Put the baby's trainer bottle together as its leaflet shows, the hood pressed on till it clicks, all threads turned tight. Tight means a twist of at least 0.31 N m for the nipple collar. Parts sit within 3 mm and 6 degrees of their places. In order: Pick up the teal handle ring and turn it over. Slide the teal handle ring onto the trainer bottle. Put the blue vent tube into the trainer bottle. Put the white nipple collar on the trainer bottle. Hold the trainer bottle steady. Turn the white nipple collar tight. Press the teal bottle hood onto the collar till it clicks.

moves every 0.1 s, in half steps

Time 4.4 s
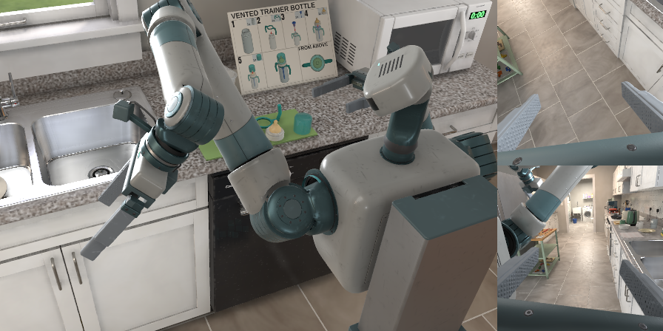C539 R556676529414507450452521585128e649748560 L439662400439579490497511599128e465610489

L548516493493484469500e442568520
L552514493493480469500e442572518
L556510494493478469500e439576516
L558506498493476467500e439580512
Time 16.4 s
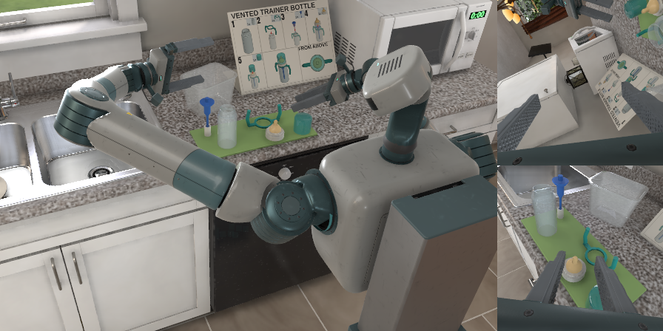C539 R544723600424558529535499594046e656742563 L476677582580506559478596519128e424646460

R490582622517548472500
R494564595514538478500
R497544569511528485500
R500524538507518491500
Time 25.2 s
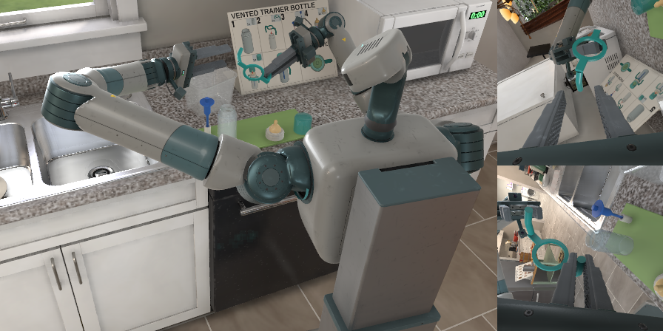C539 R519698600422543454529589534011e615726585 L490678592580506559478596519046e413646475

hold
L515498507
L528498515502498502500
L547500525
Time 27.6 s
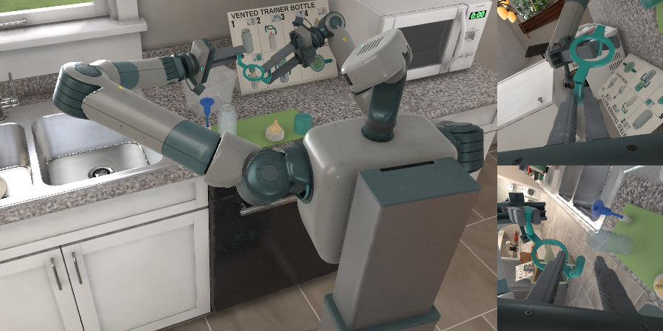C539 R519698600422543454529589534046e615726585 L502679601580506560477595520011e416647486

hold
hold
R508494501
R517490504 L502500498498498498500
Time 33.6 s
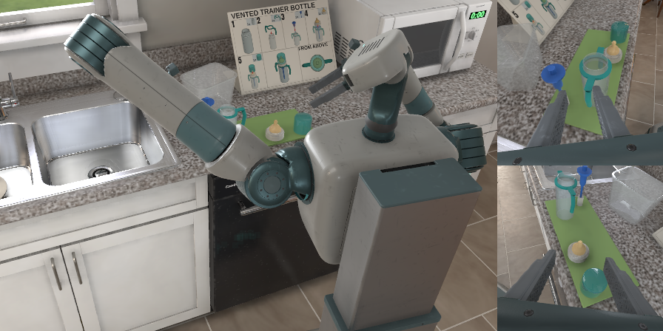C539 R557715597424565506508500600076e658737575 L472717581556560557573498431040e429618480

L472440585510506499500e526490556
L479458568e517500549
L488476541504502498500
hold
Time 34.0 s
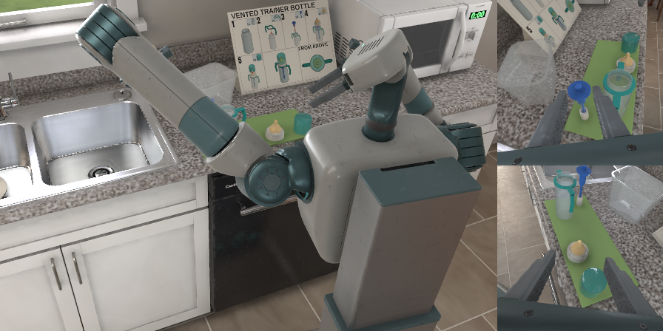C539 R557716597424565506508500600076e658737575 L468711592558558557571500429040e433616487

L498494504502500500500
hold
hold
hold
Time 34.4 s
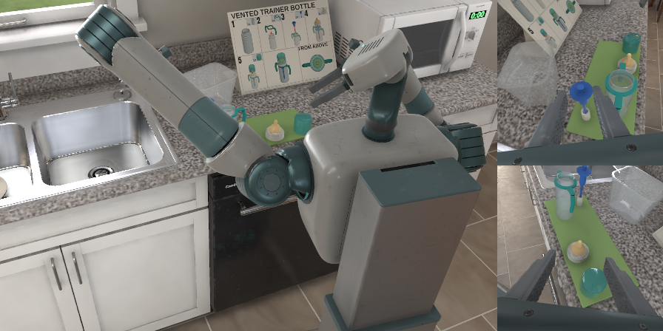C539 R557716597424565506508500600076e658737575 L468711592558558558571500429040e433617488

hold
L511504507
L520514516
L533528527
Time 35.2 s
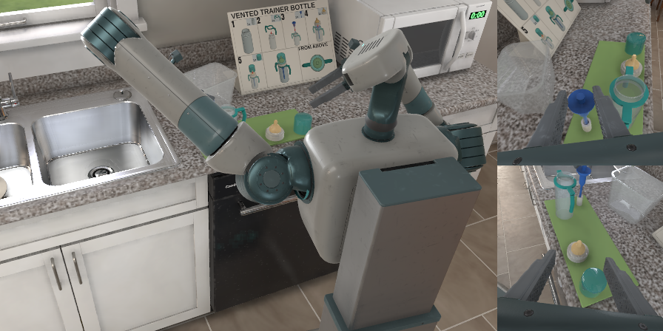C539 R557716597424565506508500600076e658737575 L476718600558558557570500428040e433622496

hold
hold
hold
hold
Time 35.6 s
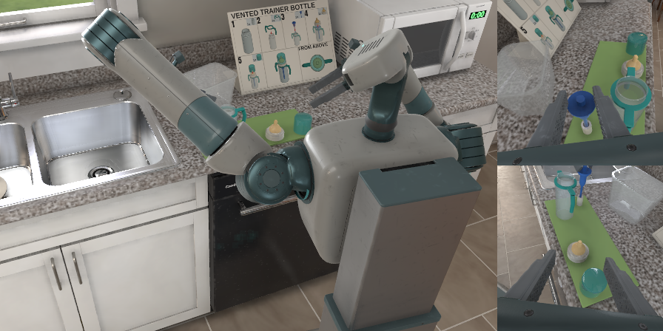C539 R557715597424565506508500600076e658737575 L476719600558558557570500429040e433623498

L502498498500500500460
hold
hold
hold
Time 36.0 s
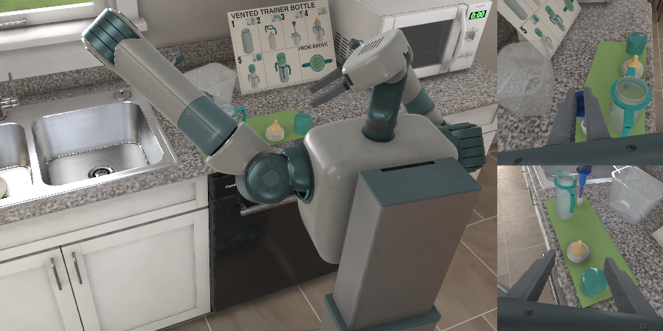C539 R557716597424565506508500600076e658737575 L476719600558558557570500429012e433623498

hold
hold
L502488498
L502474498
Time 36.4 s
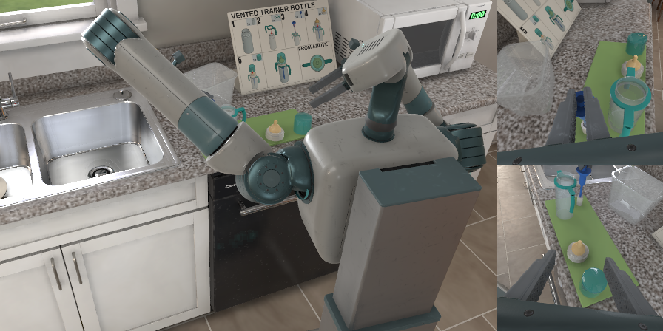C539 R557716597424565506508500600076e658737575 L476718600558558557570500429012e433623498

L502448498
L502424498
L502394498e542436476
L502372498e540434462
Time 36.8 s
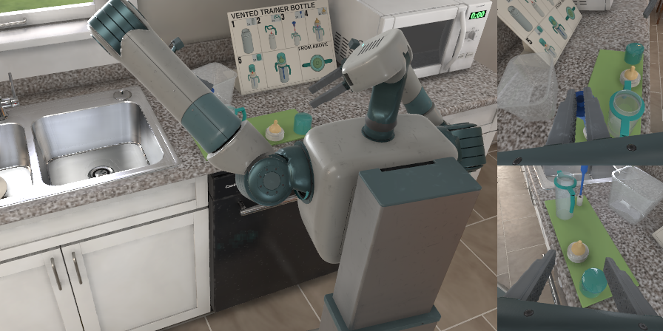C539 R557716597424565506508500600076e658737575 L476706600558558557570500429012e437615495

L502356498e546432457
L502356496e546438457
L502378498e535454466
L502410498e522472476
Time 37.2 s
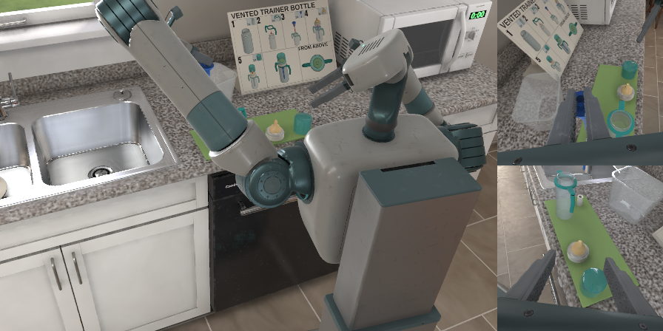C539 R557716597424565506508500600076e658737575 L476685600558558557570500429012e444605487

L502446498
L502474498
hold
hold
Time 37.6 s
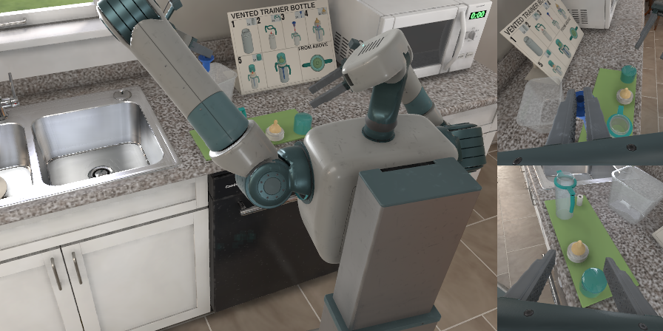C539 R557716597424565506508500600076e658737575 L476680600558558557570500429012e446603485

hold
L511496491
L522496482
L543496466
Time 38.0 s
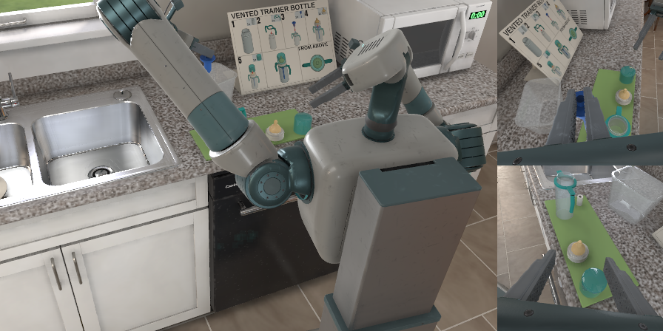C539 R557716597424565506508500600076e658737575 L478680599558558557570500429012e446602484

L561498452502500500500
L573504442
L574516440
L559540452e476516484
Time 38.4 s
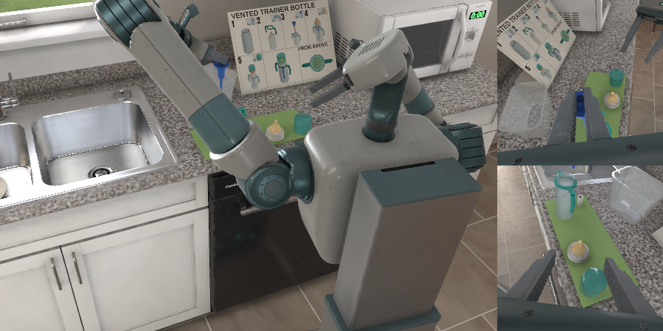C539 R557715597424565506508500600076e658737575 L489681590558557558570501429012e447600478

L541566468
L522592482
L509606491
L504610496
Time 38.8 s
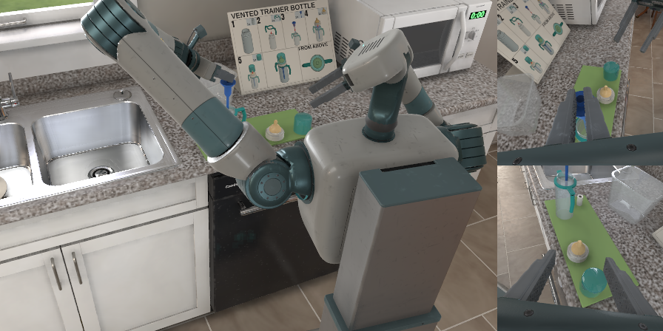C539 R557716597424565506508500600076e658737575 L493696588558557558570500429012e439607479

L502606496
L502592496
L502576496
L502556496
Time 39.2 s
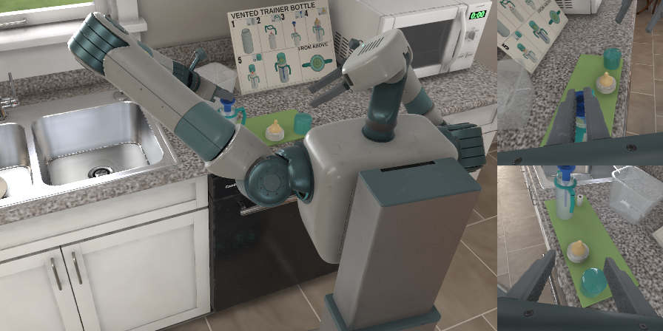C539 R557716597424565506508500600076e658737575 L493711588558557558570500429012e430620484

L502542498
L502528498
L502516498
L502508498
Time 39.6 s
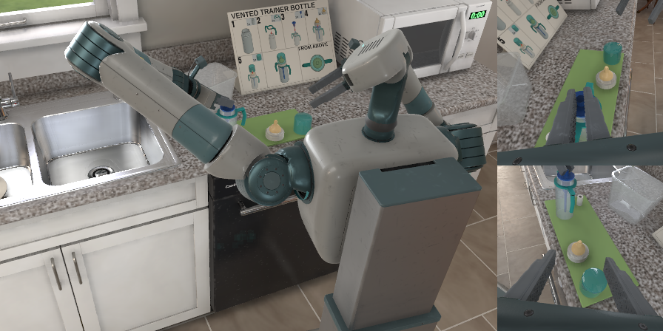C539 R557716597424565506508500600076e658737575 L493716588558557558570500429012e427625486

hold
hold
hold
hold
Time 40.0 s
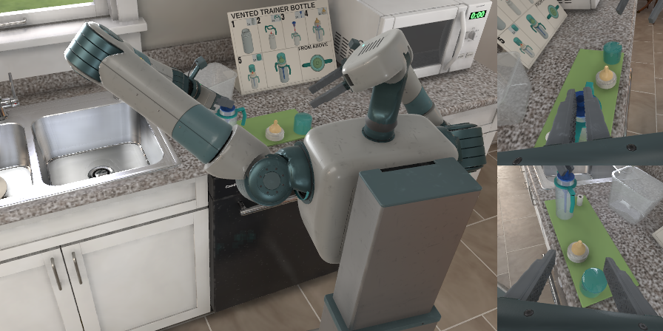C539 R557716597424565506508500600076e658737575 L493716588558557558570500429012e427625486

L502500498500500500522
hold
hold
hold
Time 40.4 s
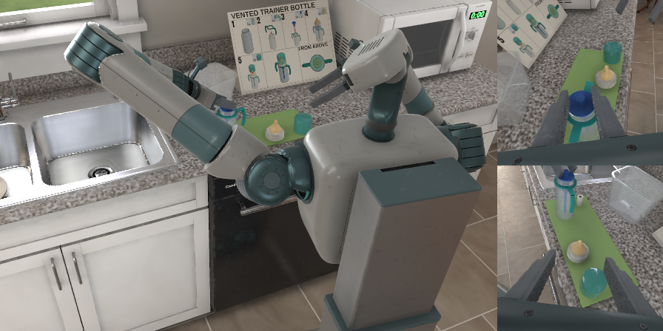C539 R557716597424565506508500600076e658737575 L493716588558557558570500429034e426625486

L502496498
hold
hold
hold
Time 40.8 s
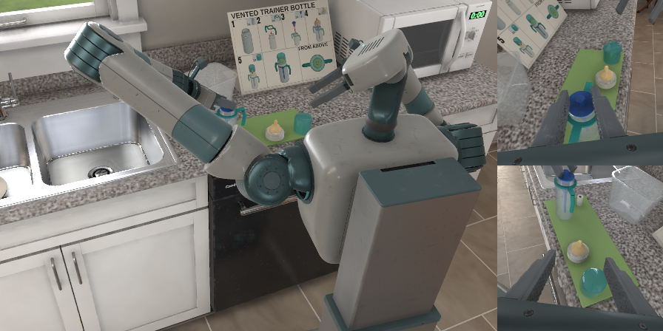C539 R557716597424565506508500600076e658737575 L493716588558557558570500429034e426625486

R496502498508494495500 L500496496
R490506499515486488500 L497492492
R478514500530470477500 L491488487
R466520499541454466500 L484484482
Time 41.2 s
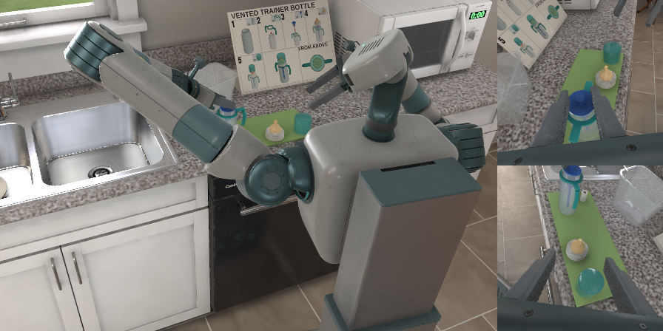C539 R555717598429570506498490599076e656735577 L492715587558557558570500429034e427624485

R458524500550438457500e457410557 L477486476
R452526501553428452500e450392561 L475492472500502498519
R452528503553420450500e450378559 L473508471502504498500
R452530503549414449500e435378555 L473524473502506496540e483522488
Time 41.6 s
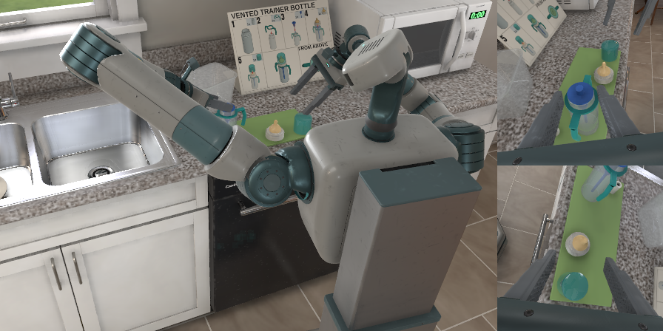C539 R546722598448585503454469583076e649720586 L488714583559556557569500428068e426623481

R452528503543410449500e429368549 L474546477504506496529e474540501
R454528505537408450500e422362540 L476564478503508494500e471552513
R454526505531406451500e409368531 L478574482506508495500e466566518
R456524504525404451500e396374521 L480578484506510495500
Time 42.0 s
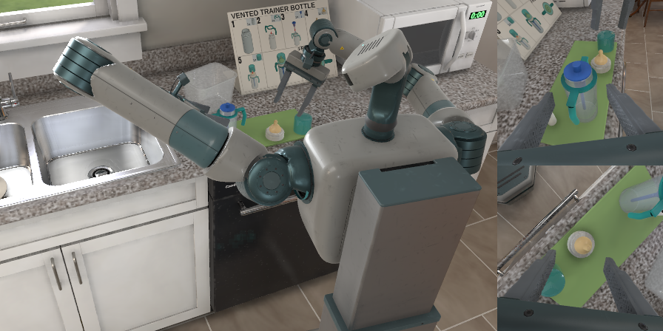C539 R538727599473596501413475541076e636698594 L483725580564553556566500425082e422631481

R458522502517406454500e389390511 L482570486506508495500
R460518502512414459500e392400501 L487560487504508496500e480552520
R470514503507430467500e409424495 L491542491e490534521
R480506502504450476500e431440493 L497528494502504498500e492520521
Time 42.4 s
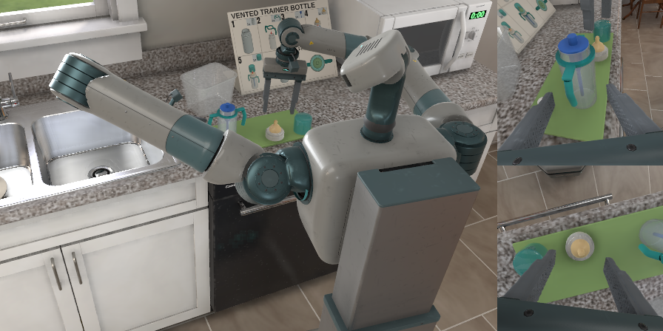C539 R532730599495600500400495496076e619682595 L481734578567551554563500422082e418640483

R492506501503470486500e459464494 L500516496e495514515
R496502500501486494500 Le499508510
hold
hold
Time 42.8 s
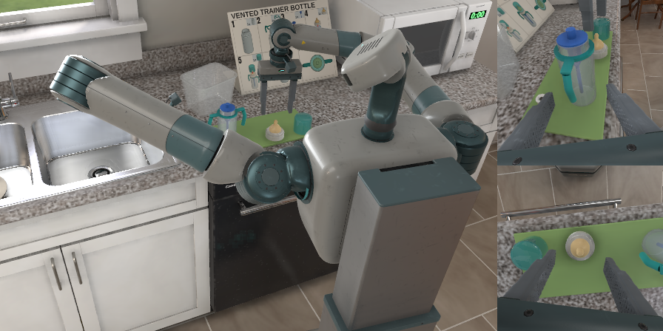C539 R531731600500600500401500487076e615677594 L481736578568550554562500422082e417642484

R502498498
hold
R502504498
R504516498
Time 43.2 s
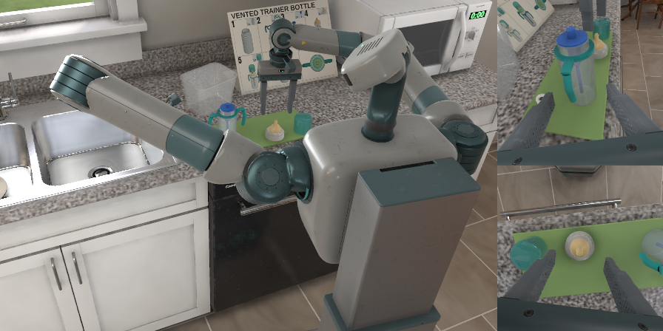C539 R530731600500600500401500487076e615677594 L480736578568550554562500422082e417641484

R504536496
R504558496
R504572498500498500500
R504576498
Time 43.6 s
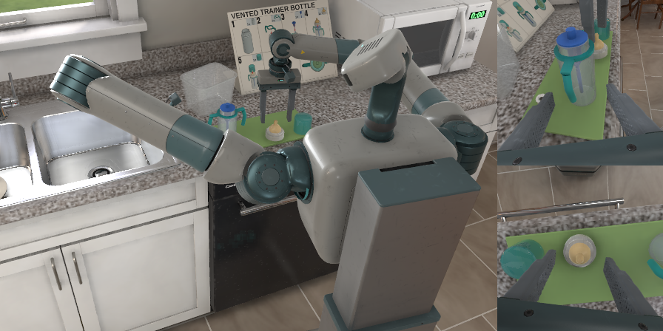C539 R531740599500600500401500486076e615682594 L480736578568550554562500422082e417641484

R504572498
R504566498
R502554498
R502538498
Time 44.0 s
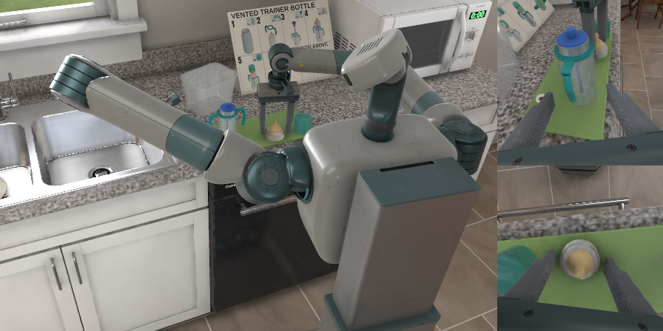C539 R531751599500600500401500486076e616688594 L480736578568550554562500422082e417641484

R502524498
hold
hold
hold
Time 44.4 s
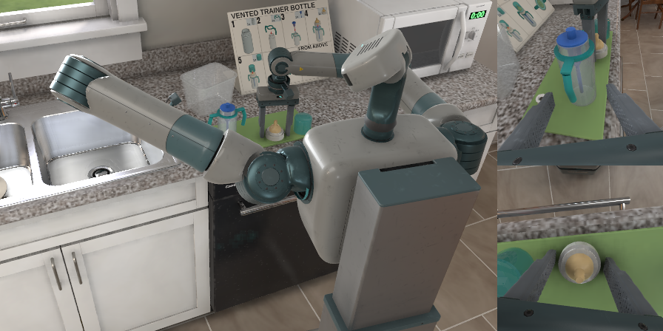C539 R531753599500600500401500486076e616690594 L480736578568550554562500422082e417641484

R504498498500500500460
R504498498500500500460
R502498498500500500460
R502498500500500500490
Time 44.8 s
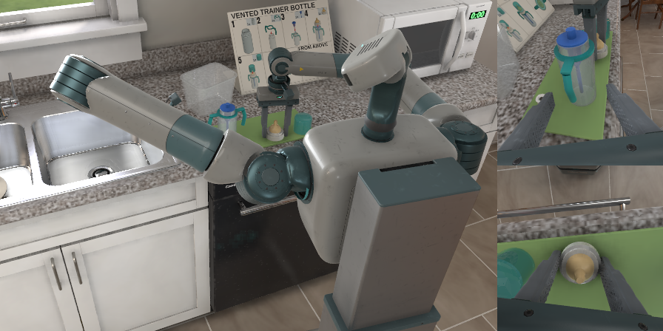C539 R531753599500600500401500486061e616690594 L480736578568550554562500422082e417641484

R502498500500500500490
R502498500500500502490
hold
hold
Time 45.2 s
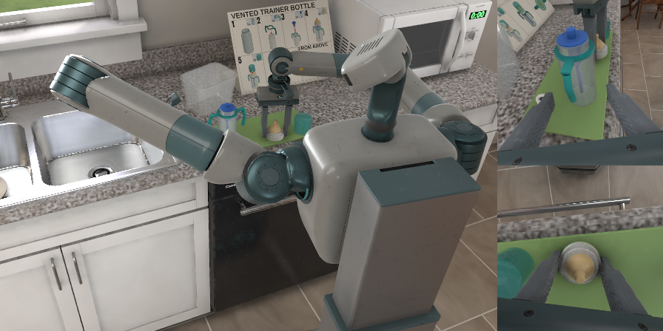C539 R531753599499600500401499486061e616690594 L480736578568550554562500422082e417641484

hold
hold
hold
R504486498 L510502503
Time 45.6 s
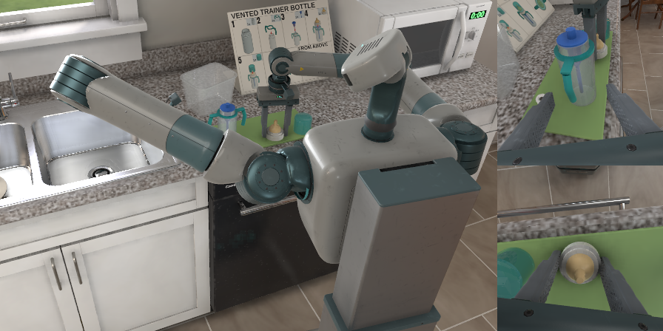C539 R531753599499600500401499486061e616690594 L480736578568550554562500422082e417641484

R504470498 L519508510
R502436498 L534518521
R500404498 L545528532
R491376495500496500500 L552534537
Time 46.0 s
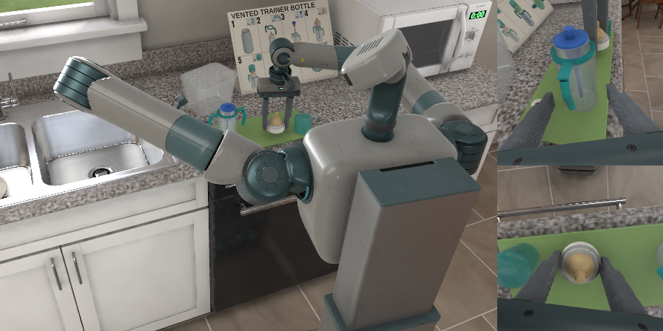C539 R531743599499600500401499486061e616686594 L486739582568550554562500422082e417644488

R479360490500490498500 L552536539
R454362481500480498500e440396484 L548530535
R429368473500468500500e415392474 L539524528
R406388465500452500500e398410466 L526516517
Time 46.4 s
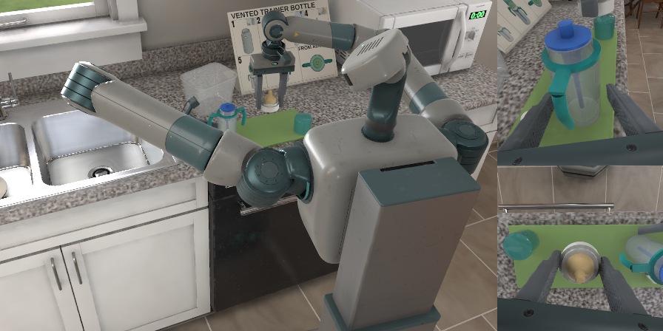C539 R523722597500600500403500474061e608670592 L493744587568550554562500422082e417652496

R390408461500436500500 L515508509
R375436456500416500500 L508502503
R369464455500404500500 L506500501502500500460
R379488458500406502500 L504500500502500500460
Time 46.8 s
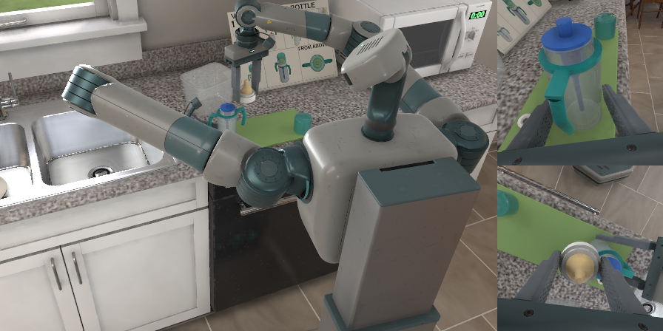C539 R502712590501600499425500434061e588661585 L494745588568550554562500422061e417654497

R400504464500418502500 L504498500500500500460
R435510474502442504500 L502498500500500502490
R464512486502466502500 L504498500500500502490
R487508495 L504498500500500502490
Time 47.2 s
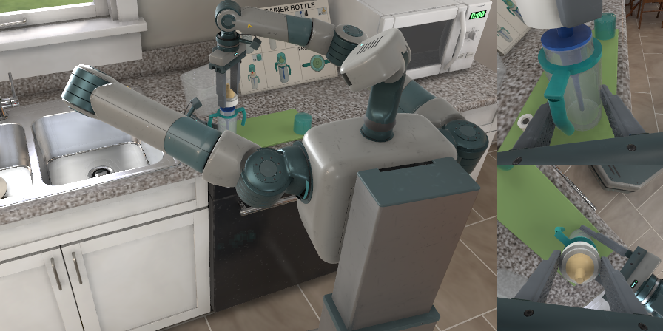C539 R491713586501600500449500414061e575662578 L494745588568550554562500422061e417654498

R498504498500494502500
R502500498
L502498498
hold
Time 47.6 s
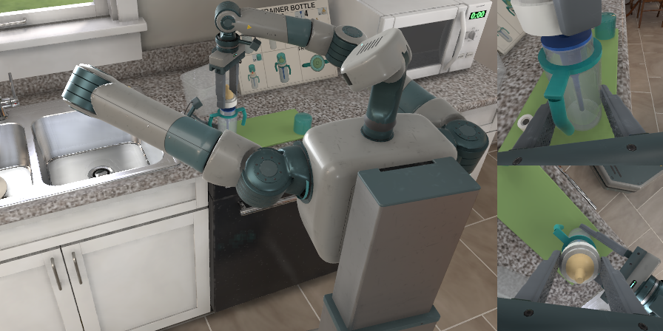C539 R491714586500600499450499413061e575662578 L494745588568550554562500422061e417654498

hold
hold
hold
R504504500
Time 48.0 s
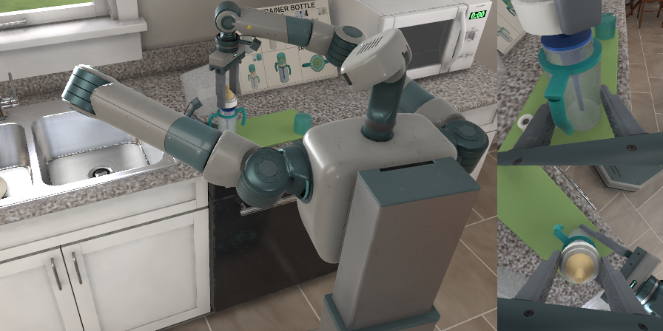C539 R491714586500600499450499413061e575662578 L494745588568550554562500422061e417654497

R506512499502500500500
R508522499
R508528497
R506530497
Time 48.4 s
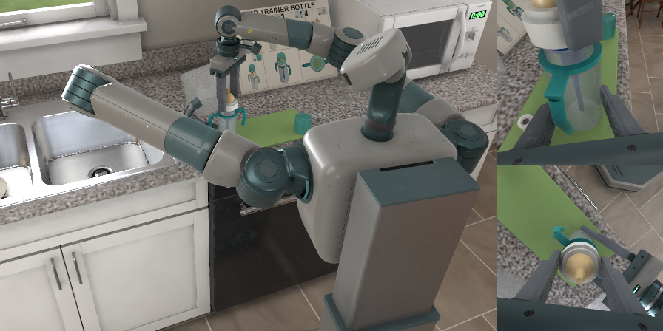C539 R492718586500600500450500413061e575664579 L494745588568550554562500422061e417654497

R504526498500506500500
R502518498500530500500
R502508498500558500500
R502502498500592500500
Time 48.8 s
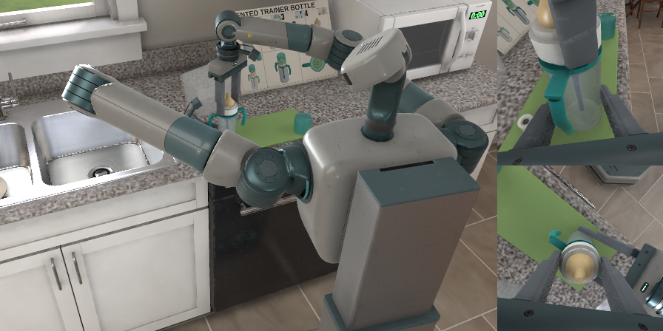C539 R492720586500600500435500424061e576666580 L494745588568550554562500422061e417654497

R502502498500616500500
R502502500502632500500
R502502500502638500500
R502502500502642500500
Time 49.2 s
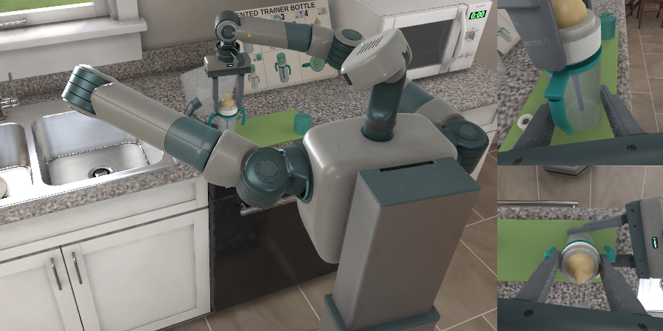C539 R491721586500600500401500485061e575665579 L494745588568550554562500422061e417654498

R504502500502642500500
R504502500502642500500
R504502500502642500500
R504502500500642498500
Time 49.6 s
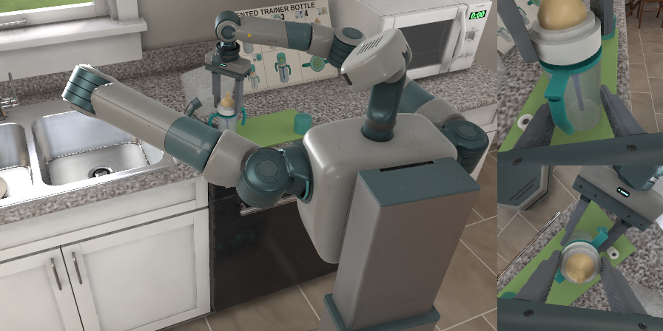C539 R491721586500600500419500559061e576664579 L494745588568550554562500422061e417654498

R504502500500642498500
R504502500500642498500
R504502500502642498500
R504502500500642498500
